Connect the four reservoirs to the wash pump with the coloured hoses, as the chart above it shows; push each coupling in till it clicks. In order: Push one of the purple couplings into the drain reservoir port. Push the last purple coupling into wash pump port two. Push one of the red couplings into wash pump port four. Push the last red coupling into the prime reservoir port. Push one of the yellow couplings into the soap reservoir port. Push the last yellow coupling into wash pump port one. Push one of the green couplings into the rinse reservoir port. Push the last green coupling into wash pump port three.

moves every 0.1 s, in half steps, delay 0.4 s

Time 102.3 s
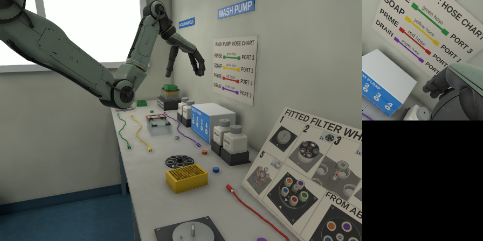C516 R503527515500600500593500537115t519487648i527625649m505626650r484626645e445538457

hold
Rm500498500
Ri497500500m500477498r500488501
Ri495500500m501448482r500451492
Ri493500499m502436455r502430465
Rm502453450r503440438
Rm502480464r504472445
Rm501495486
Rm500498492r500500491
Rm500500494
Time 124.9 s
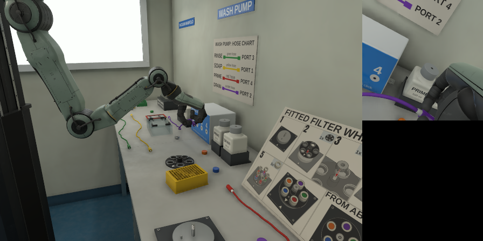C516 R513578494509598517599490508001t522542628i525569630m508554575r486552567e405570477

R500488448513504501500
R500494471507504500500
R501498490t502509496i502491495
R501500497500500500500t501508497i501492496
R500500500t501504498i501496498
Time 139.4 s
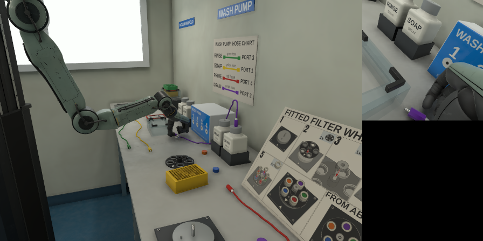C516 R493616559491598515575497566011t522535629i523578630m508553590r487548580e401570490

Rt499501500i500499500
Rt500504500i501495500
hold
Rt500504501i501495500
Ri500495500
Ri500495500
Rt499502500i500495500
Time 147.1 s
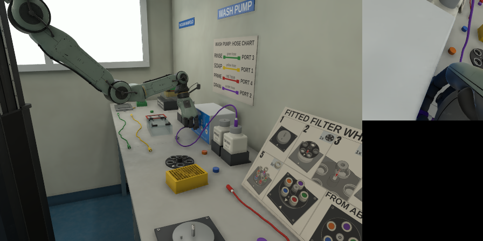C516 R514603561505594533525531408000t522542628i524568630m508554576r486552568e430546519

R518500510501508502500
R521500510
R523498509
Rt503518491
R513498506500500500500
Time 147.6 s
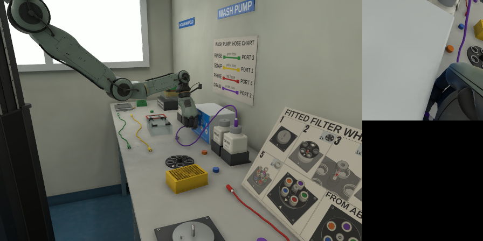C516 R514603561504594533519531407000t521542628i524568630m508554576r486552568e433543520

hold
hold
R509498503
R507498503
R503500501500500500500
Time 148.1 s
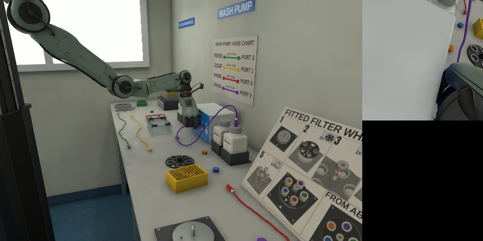C516 R516603562505594533517531407000t520543627i524568631m508554576r486552568e434541521

R500500500t504514493i503485491
Rt501505498i501494498
Rt499500500i499500500
Rt499499500i499501500
R501500502i499501499
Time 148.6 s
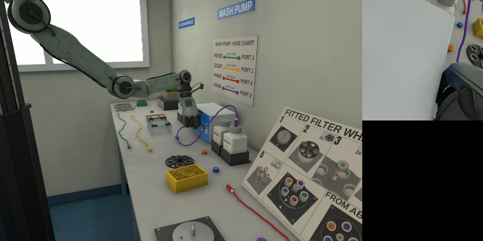C516 R516603562505594533516531406000t520542628i524568631m508554576r486552568e434542521

Rt500500499
Rt500498499i499502499
Rt501493500i499508499m500499504r500498503
Rt502491501i499509499m500498508r501497507
Rt502495501i499506500m500498509r501497508
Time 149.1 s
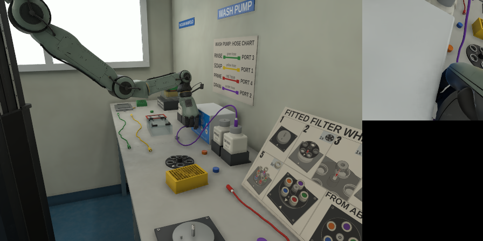C516 R516603562505594533516531406003t520540628i525570631m508554576r486552568e434542521

Rt502500501i500501501m500500508r500499507
R497494499t501503500i500499500m500500506r500500505
R494486494i500499500
R488476489501498497500t500501500m500500502r500500502
R480468484503496493500
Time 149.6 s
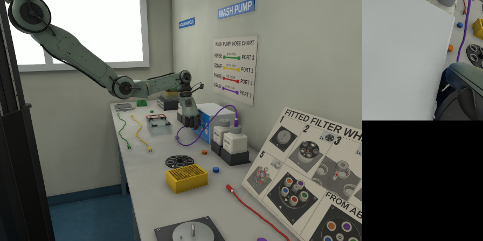C516 R516603562505594533517531407014t521533628i523579630m508552584r487549575e434542521

R470464483503488491500
R465462482504480488500
R463462483502474484500
R461464484498466482500
R460466485497458481500
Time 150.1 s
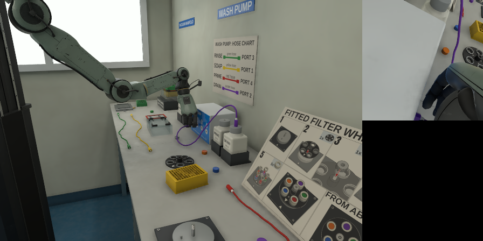C516 R513598560507594534519532407011t522535629i523578631m508552589r487549579e430546518

R459464484493452478500
R459460484489446476500
R460456485487446475500
R464454485485448474500
R466454484484448472500
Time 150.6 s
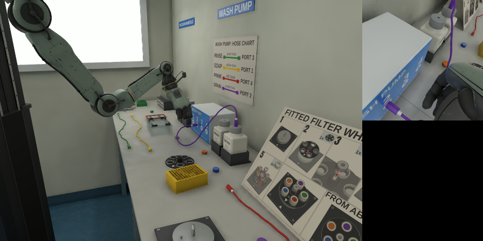C516 R502586555511592537553526419011t522535629i523578631m508552589r486549579e412562507

R469452485482448471500
R471450485482448471500
R475448483481450470500
R476446482479450468500
R478446481478452469500
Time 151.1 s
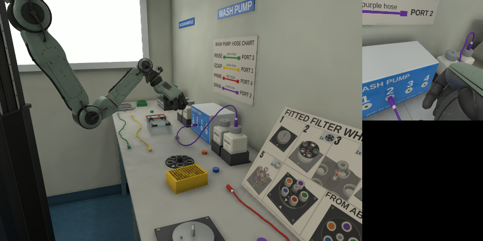C516 R492574550517594531589499454011t522535629i523578631m508552589r486549579e397570497

R480446480477454467500
R481446481478456469500
R483450480480462472500
R485454484485470476500
R490466488492482484500
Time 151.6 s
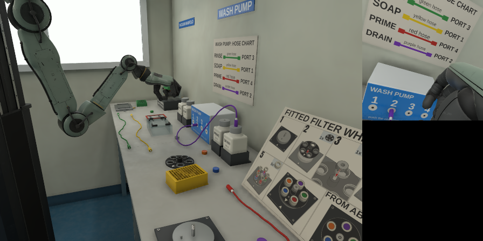C516 R487560546530592523595470497011t522535629i523578631m508552589r486549579e389573489

R493476493496490491500
hold
R499498498
R500500500500500500500
R500500500
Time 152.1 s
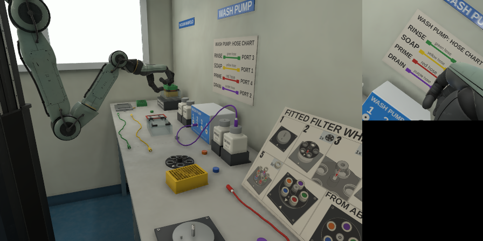C516 R483547541545587520580450533011t522535629i523578631m508552589r486549579e384575484

R502500499
B500500497
B500500490
B500500482
R499500498 B500500475
B500500469
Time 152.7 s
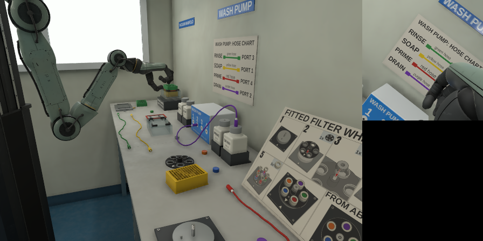C516 R483546540546586520579450534011t522535629i523578631m508552589r486549579e384575484

R501500497 B500500463
B500500458
B500500453
B500500448
B500500444
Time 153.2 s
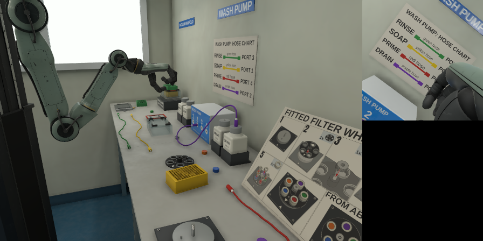C516 R488546526548586515582450526011t522535629i523578631m508552589r486549579e385575480

B500500440
B500500437
R499500498 B500500435
B500500433
B500500432
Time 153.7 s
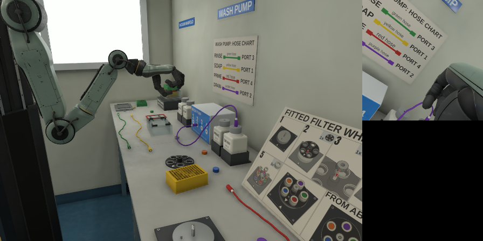C516 R495546501550586507586450511011t522535629i523578631m508552589r486549579e385575475

B500500432
B500500433
B500500434
B500500436
B500500439
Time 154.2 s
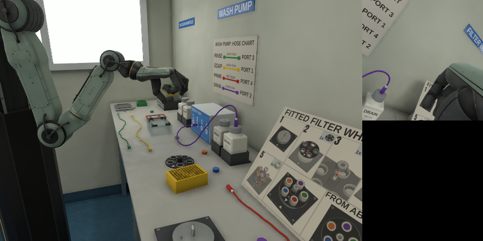C516 R496546460550586493585450486011t522535629i523578631m508552589r486549579e382575466

B500500442
B500500446
B500500450
B500500455
B500500461
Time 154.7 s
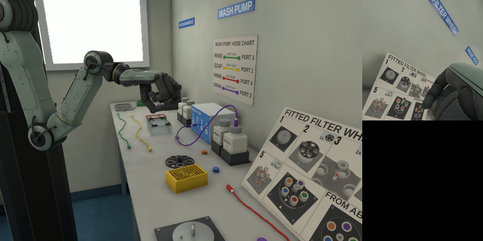C516 R487546427546586481580450466011t522535629i523578631m508552589r486549579e378575459

R501500502 B500500467
B500500473
B500500479
B500500486
R501498502 B500500493
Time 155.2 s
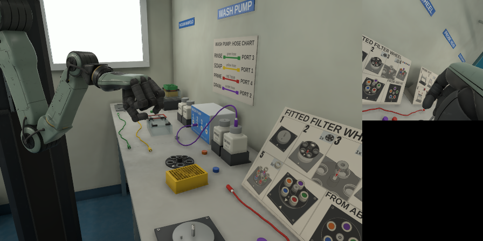C516 R477546405543586474573450454011t522535629i523578631m508552589r486549579e375575455

hold
hold
hold
R500506500
R500518500e500518500
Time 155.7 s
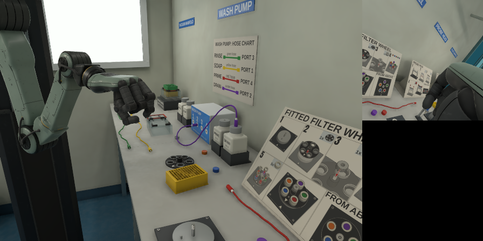C516 R474546400541586471571450450011t522535629i523578631m508552589r486549579e374575454

R500534500e500536500
R500546500e497544502
R500550500e493542504
R500546500e495542503
R500540500e500540500
R500532500e505540497
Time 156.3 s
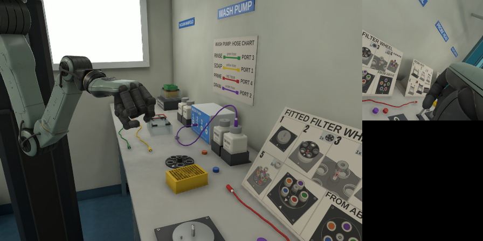C516 R474551400541586471571450450011t522535629i523578631m508552589r486549579e373581454

R499520498e510532494
hold
hold
hold
hold
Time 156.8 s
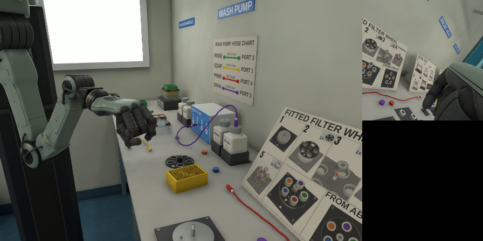C516 R474562400541586471571450450011t522535629i523578631m508552589r486549579e373590454

hold
R514506503502496503500
R529512508503488505500
R552520514505480511500
R574530519507472515500
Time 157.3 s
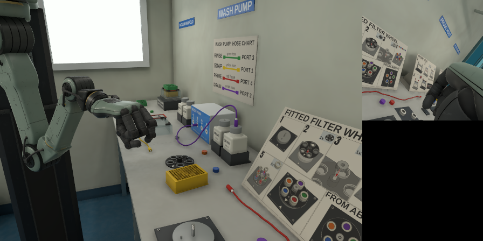C516 R474563400541586471571450451011t522535629i523578631m508552589r486549579e374592454

R594538525509464518500
R604542528513460520500
R604540528513460520500
R600540526512462518500
R593538526510464515500
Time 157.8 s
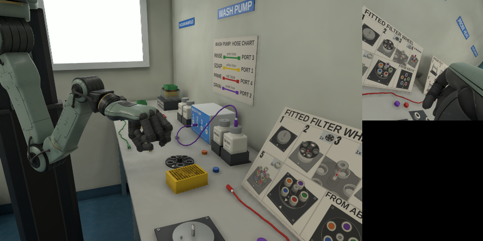C516 R487569404537591482583459462011t522535629i523578631m508552589r486549579e387588447

R584536524510466515500
R578534521509470513500
R570534519508472512500
R561536518506474510500
R559536517506476510500
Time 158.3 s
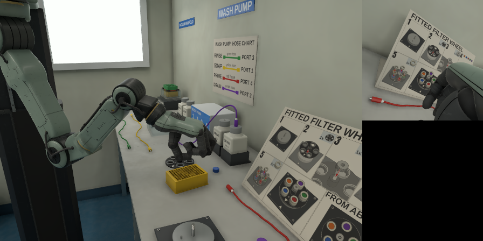C516 R514580412521598503597479492011t522535629i523578631m508552589r486549579e409578437

R553538516506480510500
R546538513505484508500
R543538511504484507500
R537534509503486505500
R530528509501492502500
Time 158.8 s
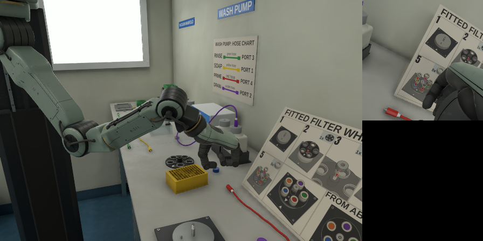C516 R531590417506599514598492516011t522535629i523578631m508552589r486549579e426564432

R518520505500496500500
R507510503
hold
hold
hold
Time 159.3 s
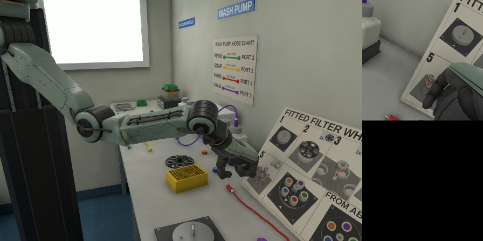C516 R541599420498598517596497528011t522535629i523578631m508552589r486549579e435554430

R498508504
R495516510
R493530519502500499500
R492542522
R492550522
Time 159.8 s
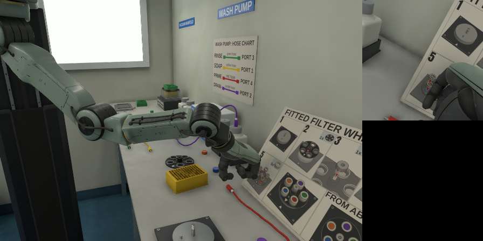C516 R541600421498598517596497528011t522535629i523578631m508552589r486549579e435555430

R494550516
R495544510
R498530504
R500518500
R500510500
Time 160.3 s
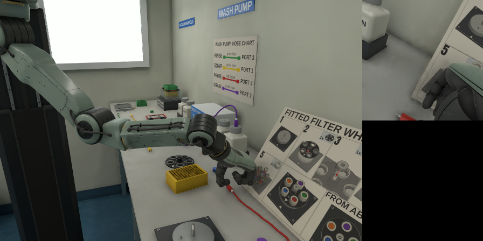C516 R540609425499598518596496528011t522535629i523578631m508552589r486549579e433558433

R500506500
hold
hold
Rt500500501i500498500
Rt500504501i501495500
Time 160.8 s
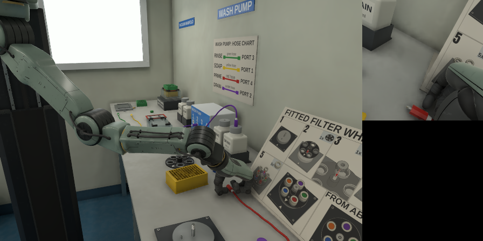C516 R539616426499598518596496528011t522535628i523578631m508552589r486549579e432559433

hold
Ri501495500
Ri500495500
Ri500495500
Rt499502500i500495500
Rt500499500i501498499
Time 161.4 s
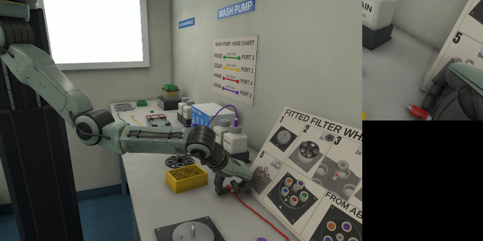C516 R539616426499598518596496528006t523538628i524574631m508552589r486549579e432559433

Rt500504498i501495497m500500498r500500498
Rt501508496i502491494m500500496r500500496
Rt501510496i502491495
Rt501511496i502490495m500500496r500500497
Rm500500496r500500497
